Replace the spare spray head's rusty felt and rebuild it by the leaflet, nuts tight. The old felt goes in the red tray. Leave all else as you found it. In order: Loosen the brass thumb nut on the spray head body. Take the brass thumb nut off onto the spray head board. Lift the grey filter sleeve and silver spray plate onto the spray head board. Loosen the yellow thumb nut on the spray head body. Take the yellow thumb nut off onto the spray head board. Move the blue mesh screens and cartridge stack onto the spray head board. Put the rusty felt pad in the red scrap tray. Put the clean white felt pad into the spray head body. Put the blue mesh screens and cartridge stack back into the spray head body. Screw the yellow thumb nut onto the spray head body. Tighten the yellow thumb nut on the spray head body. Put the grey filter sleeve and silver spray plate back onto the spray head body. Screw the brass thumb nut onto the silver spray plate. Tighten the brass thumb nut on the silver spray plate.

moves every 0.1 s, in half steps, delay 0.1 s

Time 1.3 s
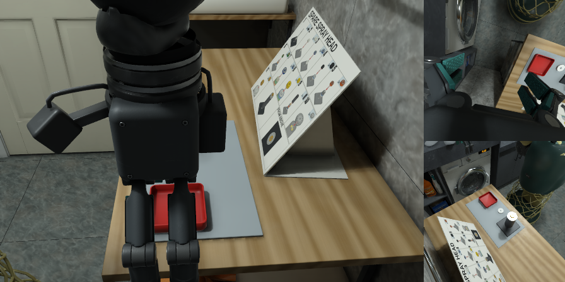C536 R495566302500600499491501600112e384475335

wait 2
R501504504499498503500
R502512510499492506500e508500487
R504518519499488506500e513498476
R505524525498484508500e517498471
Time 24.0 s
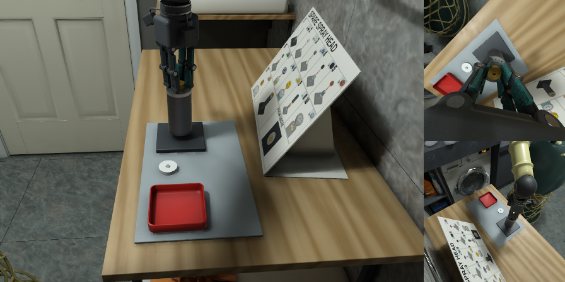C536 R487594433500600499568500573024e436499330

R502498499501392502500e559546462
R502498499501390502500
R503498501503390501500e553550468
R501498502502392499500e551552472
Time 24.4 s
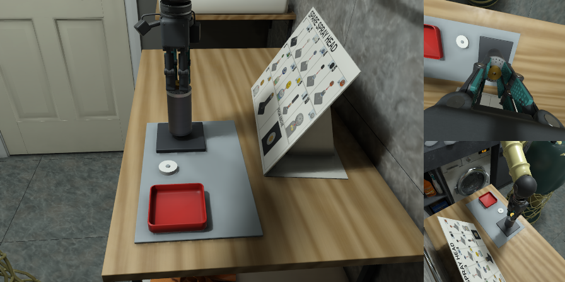C536 R487594433500600499493501600024e448509322

R501498502502392499500
R501498502502392499500e543550478
R501498502502390499500
R501498502503390501500e537550484
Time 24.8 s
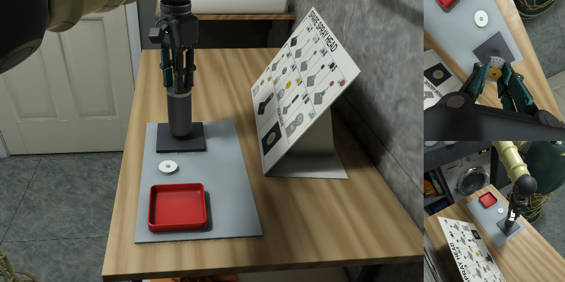C536 R487594433500600499422501563024e458519317

R501498502503390501500e537552487
R501498502501392502500e534550489
R501498502500390500500e531550493
R501498502502390499500
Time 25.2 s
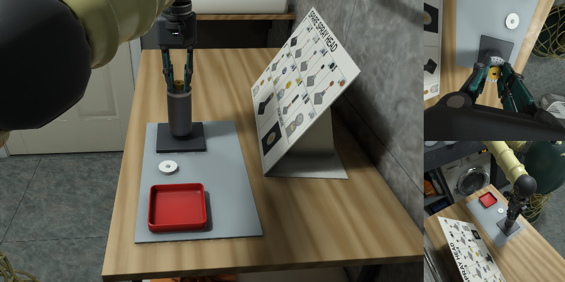C536 R487594433500600499401500486024e465530315

R500498500503392501500e525544495
R498498501502390499500e525546497
R498498501502392499500
R498498501500394500500e519540499
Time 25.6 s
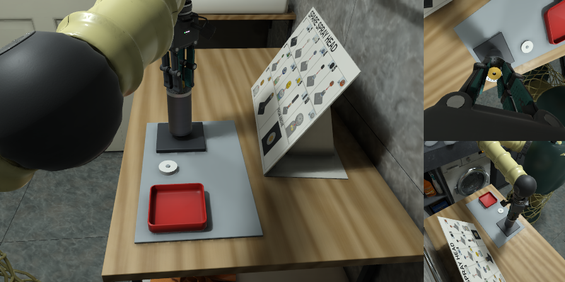C536 R487594433500600500443500418024e471539314

R498498501500396500500
R498498501501396502500e516538499
R498498501500396500500e516540501
R498498501500396500500
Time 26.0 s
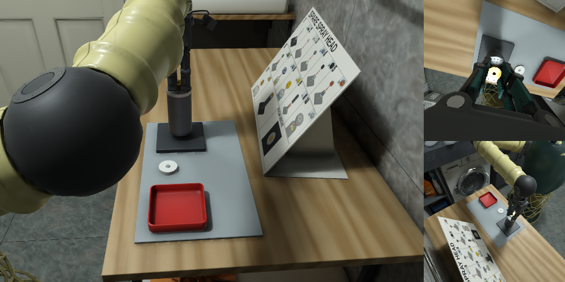C536 R487594433500600500518500402024e474547314

R500498500501404502500e512530499
R500498500500428500500
R499498498500456500500e506516501
R499498498500478500500
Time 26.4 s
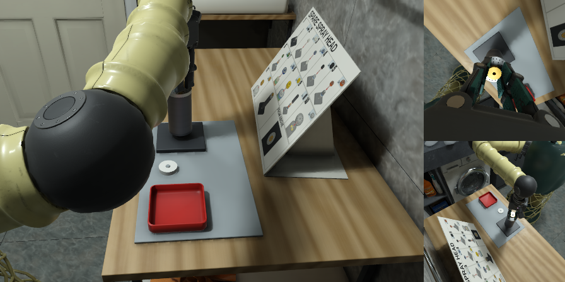C536 R487594433500600499572499431024e477553315

hold
hold
R500498500500502500515
R500498500500502500514
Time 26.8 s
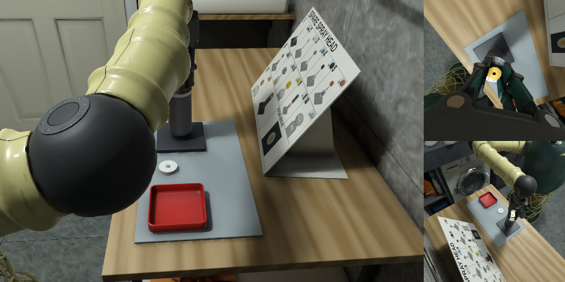C536 R487594433500600500576500435024e477554315

hold
hold
R500500500500502500500
R500500500500536500500
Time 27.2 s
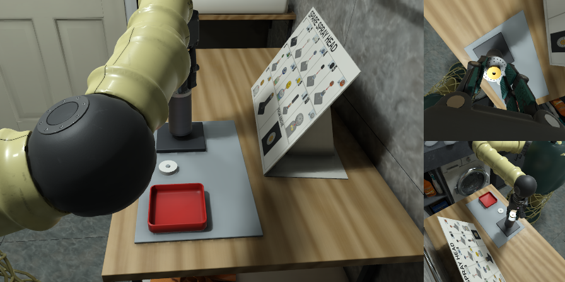C536 R487594433500600500576500435038e477554315

R497500499500578500500e492478496
R497498499501600502500
R500500500501604502500e489470495
R500498500500606500500e488470496
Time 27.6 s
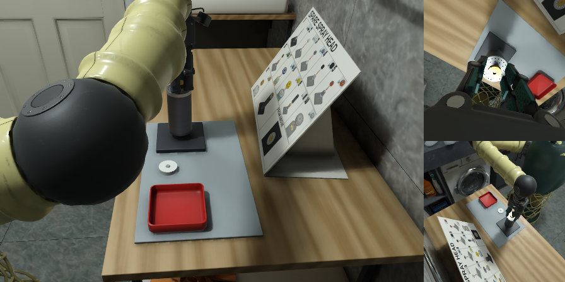C536 R487594433500600500528500404038e476550314

R498500501500604500500
R500500500500604500500e483464500
R500498500500604500500
R500500500501604502500e483464500
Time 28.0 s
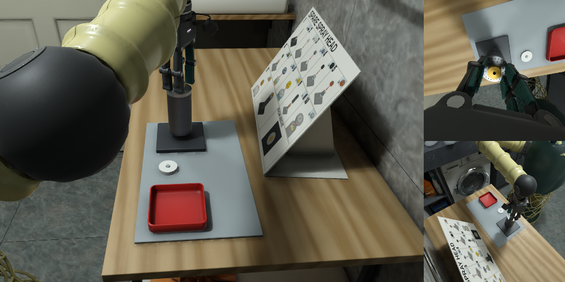C536 R487594433500600500451500413038e472542314

R500498500501606502500e481462501
R500500500498608501500e478460503
R498498501498608501500
R498498501500610500500e472456505
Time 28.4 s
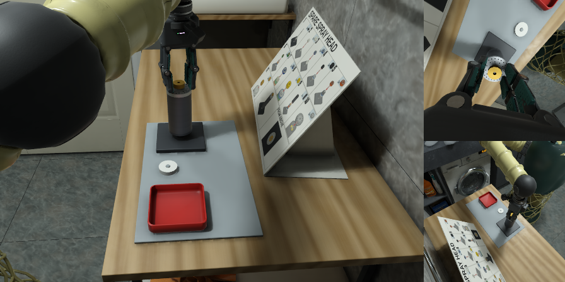C536 R487594433500600500403500475038e468534314

R499498498500610500500
R502500499501610502500e471456508
R499498503500608500500e469456512
R498498501500608500500
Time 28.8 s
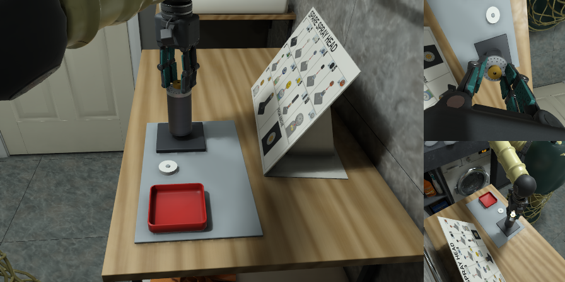C536 R487594433500600500417500555038e461524316

R499498498500610500500e460452516
R500498500500614500500
R500500500501614502500e455454524
R498500501501612502500
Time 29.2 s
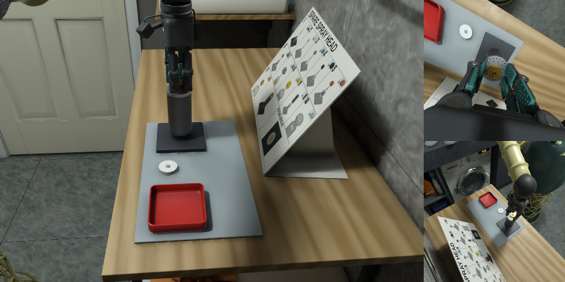C536 R487594433500600500486500599038e452513320

R500500500500614500500e450454530
R498498501498614501500
R500500500501602502500e450462533
R500500500500582500500
